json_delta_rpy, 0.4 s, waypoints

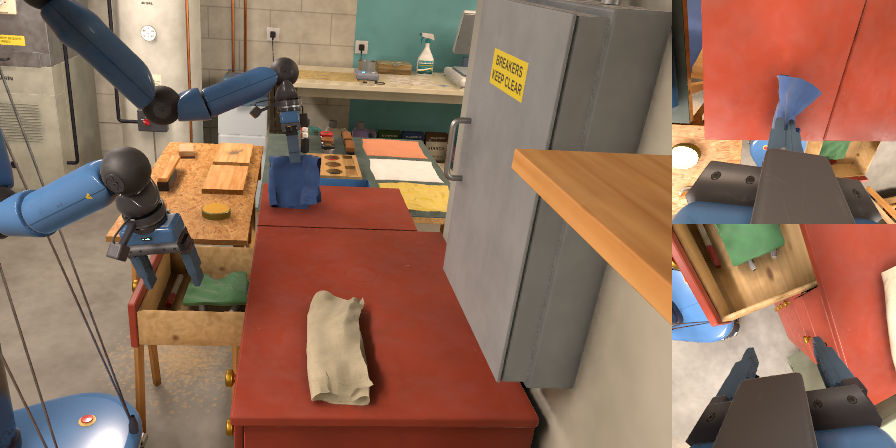R 442 -305 997, 25 20 -95, 96 -20 21, 79. L 652 281 1040, 16 -24 -96, -1 -97 24, 3. Base. Camera 642 -1262 1530, 8 91 -40, 100 -6 6

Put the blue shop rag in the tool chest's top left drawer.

{"right": {"position": {"x": -0.1, "y": 0.0, "z": 0.1}}, "left": {"position": {"x": -7.2, "y": -15.3, "z": 30.2}, "rotation": {"roll": 2.1, "pitch": -2.5, "yaw": 0.3}, "grip": 0.00}, "base": {"forward": -0.1, "left": 0.1, "turn_left": 0.0}}
